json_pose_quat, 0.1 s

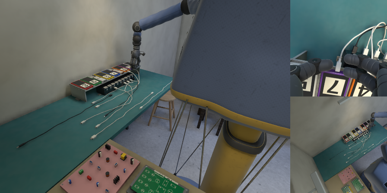R 759 -551 112, 1 3 -100, -10 99 3, 21, tips 0 -23 159, 15 20 160, -15 21 160. Base. Camera -7 686 629, 40 -77 -49, -87 -49 5
{"arm": {"position": [0.759, -0.551, 0.112], "rotation": [0.007, -0.050, 0.999, 0.013], "gripper": 0.021, "thumb": [0.000, -0.023, 0.159], "index": [0.015, 0.020, 0.160], "middle": [-0.015, 0.021, 0.160]}, "base": [0.000, 0.000, 0.000]}

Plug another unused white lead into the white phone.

{"arm": {"position": [0.737, -0.540, 0.133], "rotation": [0.008, 0.006, 1.000, 0.013], "gripper": 0.020, "thumb": [0.000, -0.022, 0.160], "middle": [-0.015, 0.020, 0.160]}}
